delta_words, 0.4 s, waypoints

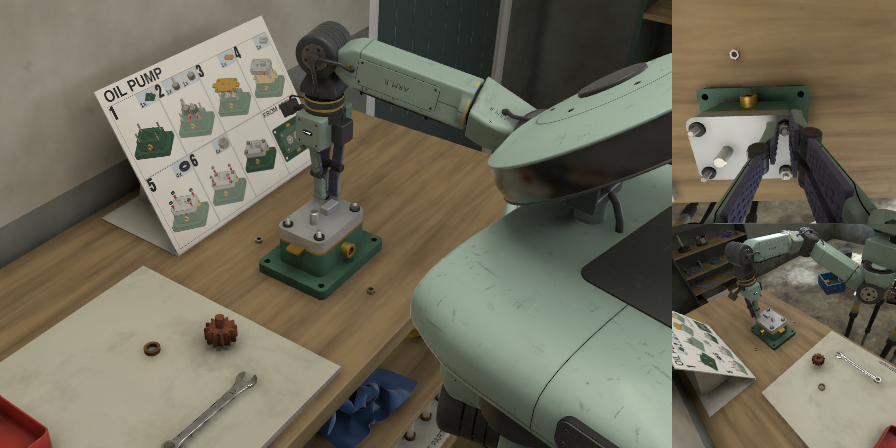R -13 739 1168, 0 100 0, 60 0 80, 11. Base. Camera 848, 1 57 82, 100 -1 0

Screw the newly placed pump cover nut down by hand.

R right 1 cw 46 close 11 B500500500
